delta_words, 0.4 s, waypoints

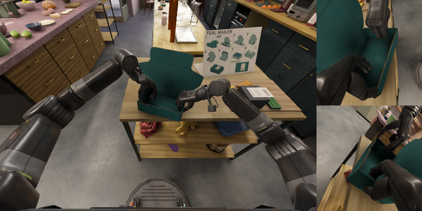R 125 506 395, -11 99 7, -96 -12 26, 3, tips 15 33 124, 24 52 124, 6 51 124, -10 44 56, -22 42 51. L -59 450 422, -16 97 -18, -82 -24 -52, 48, tips 15 -15 124, 24 -78 125, 6 -78 125, -10 -40 66, -21 -39 59. Base. Head 0 49. Camera 1400, 0 77 64, 100 0 0

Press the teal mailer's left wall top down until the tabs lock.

R down 10 near 2 tipnear 1 close 3t504538481i496484492m498483490r500499500l500500500 L left 15 up 6 away 15 tipaway 5 cw 16 tipright 8 close 1t500499500i500501500m500500500r499500500l500500500 B500500500 E501500
